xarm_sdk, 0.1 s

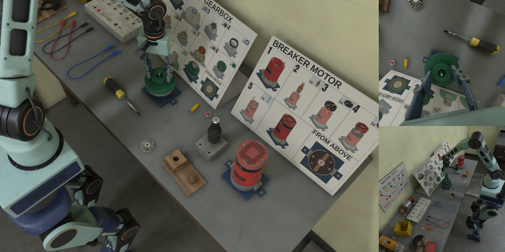R 485 27 97, 0 0 -100, -55 83 0, 55. Base. Camera 16 -643 1005, 37 41 -84, 74 -67 0
arm.set_servo_cartesian([485.0, 27.2, 97.2, 180.0, 0.0, -146.5])
arm.set_gripper_position(339)
base.move(0.0, 0.0, 0.0)

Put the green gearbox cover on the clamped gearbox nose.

arm.set_servo_cartesian([484.8, 28.6, 97.4, 180.4, 0.1, -149.5])
arm.set_gripper_position(402)
base.move(0.0, -0.1, 0.0)
